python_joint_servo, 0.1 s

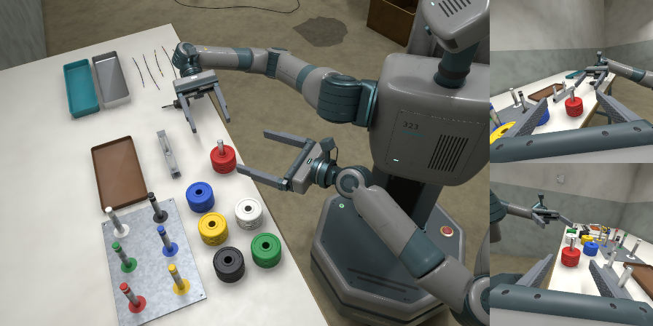R joints 117 145 -85 108 -33 89 -64, 172 -582 78, 74 62 -26, 64 -77 0, 90. L joints 75 -10 -80 116 -142 32 42, 274 -406 121, -20 -97 -12, -98 20 0, 120. Torso joints 444. Camera 895 -133 875, -58 -29 -76, -35 93 -9
right.servo_j([2.035, 2.535, -1.489, 1.882, -0.575, 1.555, -1.111])
right.gripper.move(0.090)
left.servo_j([1.317, -0.170, -1.402, 2.025, -2.478, 0.564, 0.735])
left.gripper.move(0.120)
torso.move(0.444)

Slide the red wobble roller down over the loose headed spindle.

finish()
